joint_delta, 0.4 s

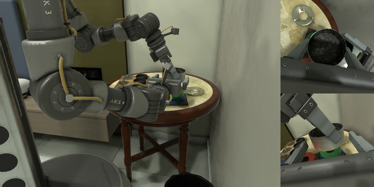R joints -6 3 -13 80 -32 14 -7, 473 -30 268, 72 69 -1, 69 -72 0, 110. L joints 19 4 -44 98 -28 -80 -128, 494 -10 287, 46 -19 -87, -38 -93 0, 91. Torso joints 663. Base. Camera 56 -697 532, 36 85 -38, 91 -40 -4

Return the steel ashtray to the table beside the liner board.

R406556546584465535519500 L489534521511509509517490 B500500500
